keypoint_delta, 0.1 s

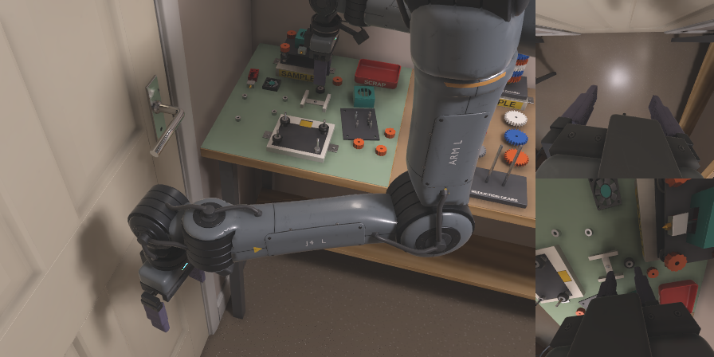R 132 793 1106, 0 100 -1, 31 0 95, 34. L -146 782 475, 0 100 0, 47 0 88, 94. Base. Camera 852, 0 72 69, 100 0 0

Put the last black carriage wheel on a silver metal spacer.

R501508509500500500499500500 L500500500
